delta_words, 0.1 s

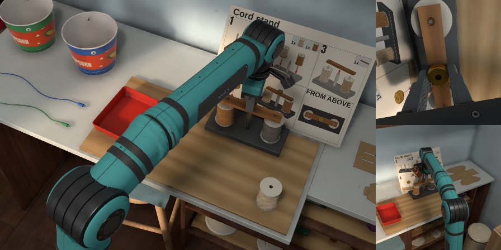R 182 980 818, 0 100 0, -34 0 -94, 29. Camera 1123, 1 80 60, 100 -1 0

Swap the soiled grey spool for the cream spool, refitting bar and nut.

R up 1 tipnear 1 ccw 34 close 29
